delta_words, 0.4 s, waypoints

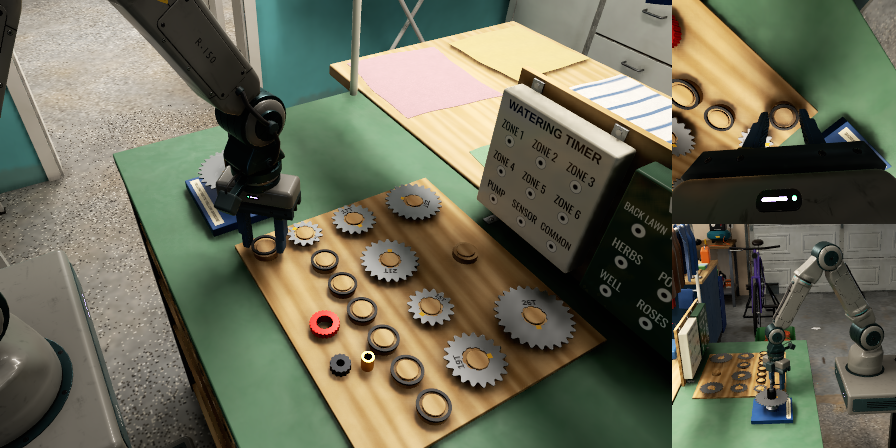R -103 567 584, 0 100 0, -97 0 23, 43. Base. Camera 1461, 1 67 74, 100 -1 0

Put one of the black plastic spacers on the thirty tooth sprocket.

R left 5 up 120 away 13 tipaway 0 close 10 B500500500
